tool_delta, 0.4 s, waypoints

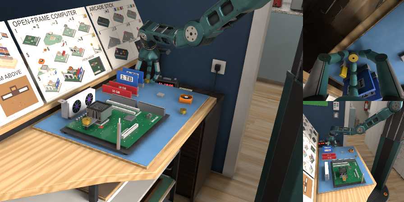R 22 532 1411, 0 100 -1, -12 -1 -99, 31, tips 0 -24 152, 21 12 152, -21 12 152. Base. Camera 563, 3 41 91, 100 -7 0

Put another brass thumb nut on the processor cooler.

R500500501501500500490t500505500i496498500m504498500
